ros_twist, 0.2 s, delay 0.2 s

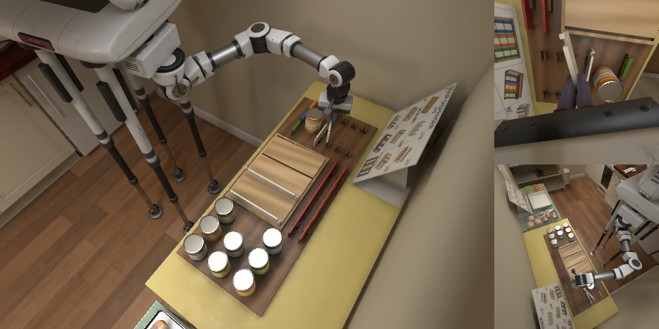R 808 144 176, 1 1 -100, -99 -16 -1, 5. Base. Camera 905 -682 1093, -28 48 -83, 91 42 -6

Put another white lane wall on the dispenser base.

twist: {linear: {x: -0.042, y: -0.109, z: -0.004}, angular: {x: 0.00, y: 0.00, z: 0.73}}
gripper: {position: 0.000}
cmd_vel: {linear: {x: 0.000, y: 0.000}, angular: {z: 0.00}}
